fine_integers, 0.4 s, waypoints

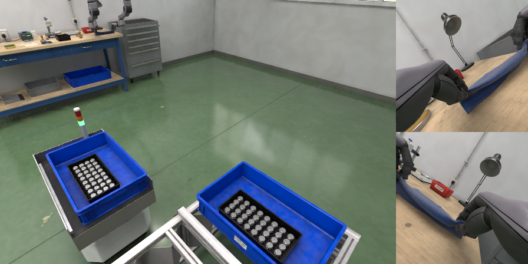R 477 -117 448, 51 24 -83, 80 23 56, 5, tips 16 38 125, 21 57 127, 5 58 126, -11 48 121, -29 50 109. L 477 116 452, 51 -25 -83, -80 23 -56, 1, tips 16 -40 125, 21 -56 127, 5 -55 126, -12 -56 120, -28 -48 110. Base. Camera -3012 1079 1046, 65 -51 -56, -62 -78 0
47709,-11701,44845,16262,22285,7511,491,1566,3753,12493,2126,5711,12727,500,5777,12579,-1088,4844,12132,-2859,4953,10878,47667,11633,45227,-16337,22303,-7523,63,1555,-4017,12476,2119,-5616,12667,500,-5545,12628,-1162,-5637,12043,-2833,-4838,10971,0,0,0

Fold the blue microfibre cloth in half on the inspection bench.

45277,-11712,43449,15888,21492,7753,0,1736,6259,11474,2016,3783,11979,500,5098,12269,-1115,4573,11990,-2895,5034,10922,45257,11688,43386,-15933,21483,-7784,0,1748,-6569,11363,2005,-3964,12013,500,-4691,12220,-1176,-5665,12085,-2856,-4873,10967,-1,0,0
